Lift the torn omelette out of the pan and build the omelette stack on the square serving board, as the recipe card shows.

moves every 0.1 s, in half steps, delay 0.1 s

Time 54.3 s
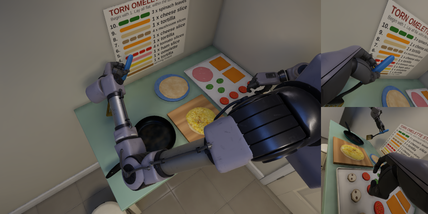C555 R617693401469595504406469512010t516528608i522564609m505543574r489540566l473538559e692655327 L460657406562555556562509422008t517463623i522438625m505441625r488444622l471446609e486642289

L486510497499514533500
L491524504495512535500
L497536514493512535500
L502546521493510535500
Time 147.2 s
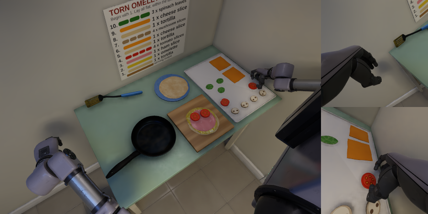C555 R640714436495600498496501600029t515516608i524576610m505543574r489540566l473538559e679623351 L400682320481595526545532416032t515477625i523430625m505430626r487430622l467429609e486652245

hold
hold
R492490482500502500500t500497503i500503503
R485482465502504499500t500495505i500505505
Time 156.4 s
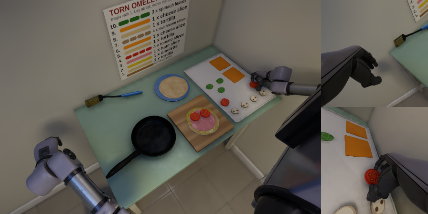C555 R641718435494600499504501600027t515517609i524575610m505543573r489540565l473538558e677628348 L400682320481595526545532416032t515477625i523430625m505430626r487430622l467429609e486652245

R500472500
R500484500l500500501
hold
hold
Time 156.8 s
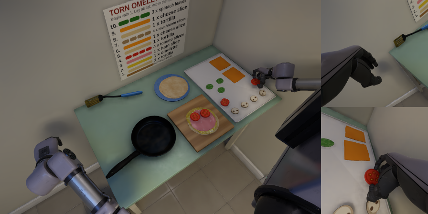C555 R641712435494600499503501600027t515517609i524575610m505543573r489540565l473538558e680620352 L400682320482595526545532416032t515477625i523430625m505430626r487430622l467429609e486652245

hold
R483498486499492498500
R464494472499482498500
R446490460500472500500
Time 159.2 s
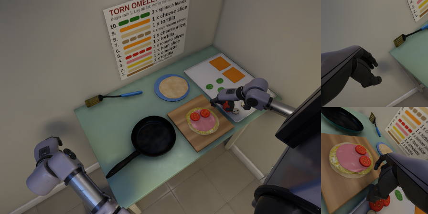C555 R578708387499600499410499544029t516516608i524577609m505543574r489540566l473537560e660652323 L400682320481595526545532416032t515477625i523430625m505430626r487430622l467429609e486652245

R545500514498512501500t500498502i500502502
R568502521496518500500
R575502523494522501500t500498502
R564500518496518502500
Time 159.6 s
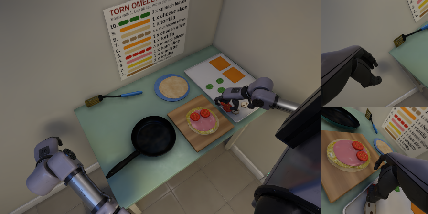C555 R587708390498600497414500551031t516515610i524578611m505543574r489540566l473537560e669644328 L400682320482595526545532416032t515477625i523430625m505430626r487430622l467429609e486652245

R544500512498512501500
R522502506
R508502503500502500500
R503500501
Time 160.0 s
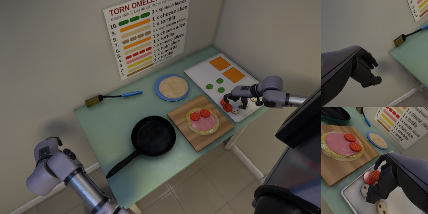C555 R597708392497600495420501559032t515514610i524579611m505543574r489540566l473537560e679632335 L400682320482595526545532416032t515477625i523430625m505430626r487430622l467429609e486652245

hold
hold
hold
R501504506500494500500t500502498i500498498
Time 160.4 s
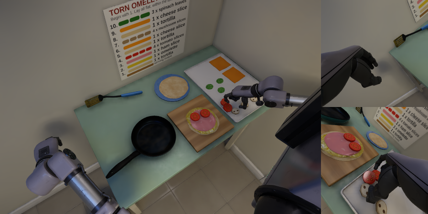C555 R597708393497600495420501560032t515514610i524579611m505543574r489540566l473537560e679632335 L400682320481595526545532416032t515477625i523430625m505430626r487430622l467429609e486652245

R501506517500486500500t500502500i500498500
R500508526500478500500t500507499i499494499m500500498r500500498l500501498
R500508530500474500500t500501500i500499500m500500501r500499500l500500499
R499506524500478500500t500505498i500496498m500500499r500500499l500500499
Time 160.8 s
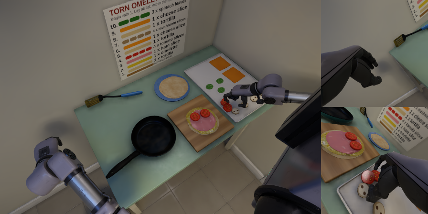C555 R597710396498600495413501549026t516518610i523574610m505543573r489540565l473538559e678630342 L400682320481595526545532416032t515477625i523430625m505430626r487430622l467429609e486652245

R500502515500486500500t500498499i500502500m500500501r500500501l500500501
R501502508499492498500i500502500
hold
hold
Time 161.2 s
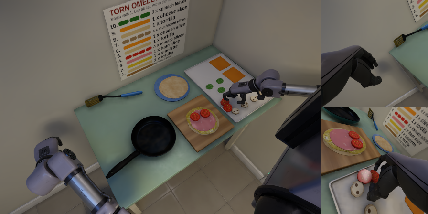C555 R597710400499600495409501541027t515517608i524576610m505543574r489540566l473538559e677629346 L400682320481595526545532416032t515477625i523430625m505430626r487430622l467429609e486652245

hold
R490516517t500499500i500501500
R477532534501504502500t500498501i500502501
R470542537
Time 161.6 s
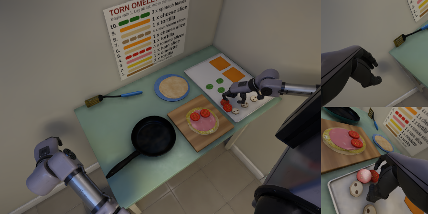C555 R597711401499600495409501541028t515517608i524576610m505543574r489540566l473538559e676631345 L400682320481595526545532416032t515477625i523430625m505430626r487430622l467429609e486652245

R476542530500504500500
R486534519
R494526507
R500518500
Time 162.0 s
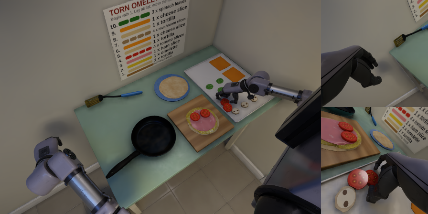C555 R592720407498600494410501543031t515515609i524578611m505543574r489540566l473538559e664644343 L399682320481595526545532416032t515477625i523430625m505430626r487430622l467429609e486652245

R500514500
R500508500
hold
hold
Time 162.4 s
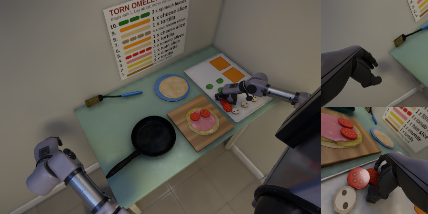C555 R591722407498600495410500543030t516515609i524577610m505543574r489540566l473538559e662646342 L400682320481595526545532416032t515477625i523430625m505430626r487430622l467429609e486652245

R501508497t500501500i500501500
Rt500505499i500496499m500500499r500500499l500500499
R502508499t500509498i499492498m500500497r500500497l500500497
Rt500512498i499489497
Ri499491498m500500497r500500497l500500498
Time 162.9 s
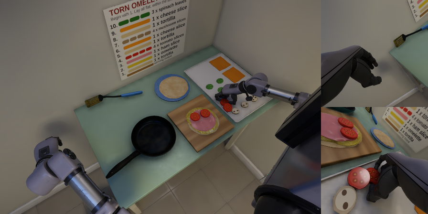C555 R591723408498600495410501543025t516518608i523574608m505543573r489540564l473538558e662646341 L400682320481595526545532416032t515477625i523430625m505430626r487430622l467429609e486652245

Rt501506500i500495500m500500497r500500497l500500498
Rt501504500i500497500m500500497l500500498
Rt501503501i500498501m500500497r500500497l500500498
Rt500502500m500500497r500501498l500501498
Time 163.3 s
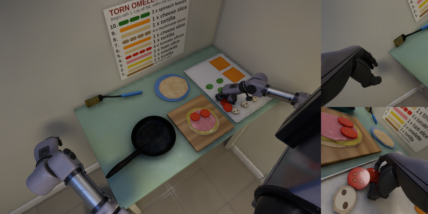C555 R592723408498600495410501543021t515521607i523571608m505544568r489540560l473538555e662646341 L400682320481595526545532416032t515477625i523430625m505430626r487430622l467429609e486652245

Ri500499501
Rt500502500m500500501r500501501l500501501
R503504501t500501501m500500503r500500503l500500502
R504502505i500500501m500500504r500499503l500499503
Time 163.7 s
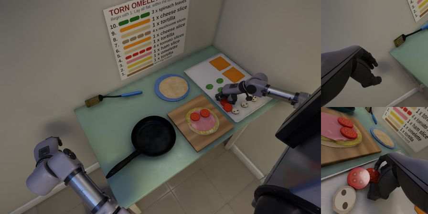C555 R591722408498600495410501543022t515521608i523571609m505543567r488541559l473539554e662646341 L400682320481595526545532416032t515477625i523430625m505430626r487430622l467429609e486652245

R507500512m500500503r500499503
R510500518m500500502l500499502
R510496519m500500502r500500502
R508492514l500500501
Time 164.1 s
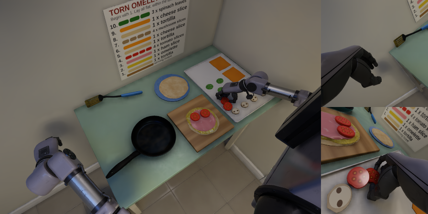C555 R593722410498600495410501543023t515520609i523573610m505543571r489540563l473538557e662645343 L400682320481595526545532416032t515477625i523430625m505430626r487430622l467429609e486652245

R500480504t500502499l500500501
R490468491m500500501r500500501
R474462470
R457466449
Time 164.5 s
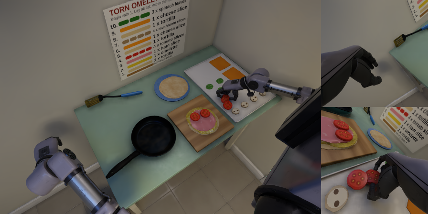C555 R592717410499600495410501543023t515520608i523573610m505543572r489540564l473538558e665643345 L400682320481595526545532416032t515477625i523430625m505430626r487430622l467429609e486652245

R439478433
R431488425t500496500i500504500m500500502r500500501l500500501
R432494427
R455496452r500500501l500500501
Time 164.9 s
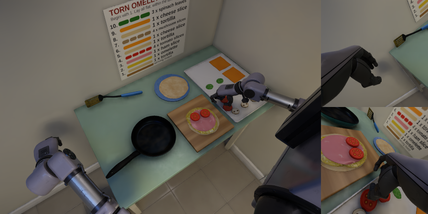C555 R579713396498600495410501544024t515519608i523574610m505543574r489540565l473538559e660650334 L400682320481595526545532416032t515477625i523430625m505430626r487430622l467429609e486652245

hold
R501500502
hold
hold
